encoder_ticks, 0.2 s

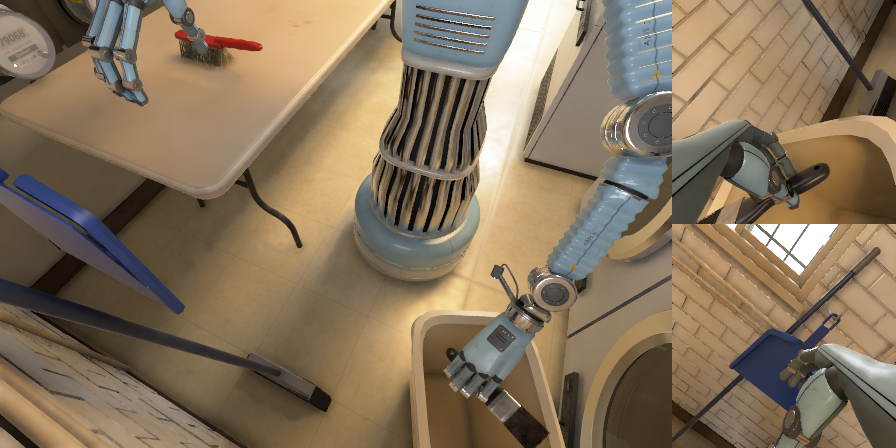R joints 32 86 -2 125 64 -72 47, 543 -297 973, 0 0 -100, 100 0 0, 108, tips 16 23 126, 25 155 127, 7 155 127, -11 156 122, -28 156 103. L joints 43 40 -73 44 -3 4 66, 578 270 449, -4 14 -99, -89 44 10, 19, tips 16 -73 128, 25 -108 128, 6 -109 128, -11 -108 123, -28 -106 106. Torso joints 279. Camera 839 119 1218, -51 -29 -81, -44 90 -4
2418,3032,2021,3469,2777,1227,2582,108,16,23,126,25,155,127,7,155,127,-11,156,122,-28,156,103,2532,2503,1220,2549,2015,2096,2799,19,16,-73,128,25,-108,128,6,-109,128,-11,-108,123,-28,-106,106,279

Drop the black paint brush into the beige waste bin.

2417,3032,2021,3469,2777,1227,2582,108,16,23,126,25,155,127,7,155,127,-11,156,122,-28,156,103,2527,2479,1242,2505,2007,2114,2785,4,18,-90,122,23,-96,124,7,-102,125,-11,-105,122,-28,-107,106,279
